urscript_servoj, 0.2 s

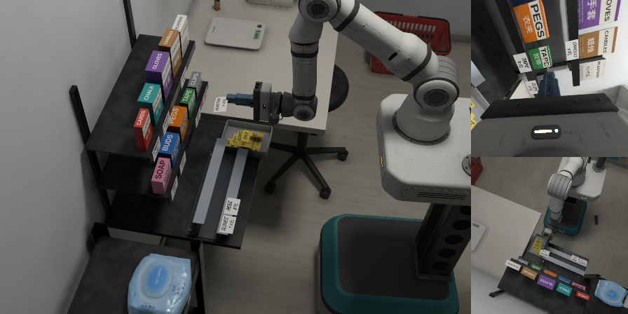R joints 5 51 135 1 -93 97, 618 -55 236, 99 -10 -5, 3 -13 99, 0. Torso joints 585. Camera 487 1201 1446, 6 -65 -76, -100 -9 0
servoj([0.0943, 0.8864, 2.3477, 0.0088, -1.6182, 1.6949])
rq_move(255)
set_torso([0.585])

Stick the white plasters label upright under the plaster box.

servoj([0.2005, 0.8157, 2.3132, -0.0981, -1.5654, 1.7274])
